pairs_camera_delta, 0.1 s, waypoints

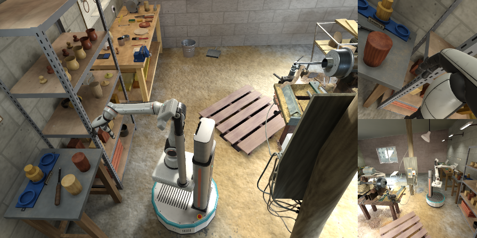R -536 118 1569, 6 68 73, -98 -12 19, 118, tips 21 -2 177, 34 137 179, 9 138 178, -14 57 92, -30 55 84. Base. Camera 1387, -5 -69 -72

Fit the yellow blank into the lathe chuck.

position x=-38 y=+63 z=-58 rotation rx=-0.9 ry=-2.6 rz=-3.0 grip=+4 thumb thumb_x=+0 thumb_y=-3 thumb_z=-1 index index_x=+0 index_y=+1 index_z=-1 middle middle_x=+0 middle_y=+1 middle_z=+0 ring ring_x=-1 ring_y=+0 ring_z=+1 little little_x=+0 little_y=+0 little_z=+1
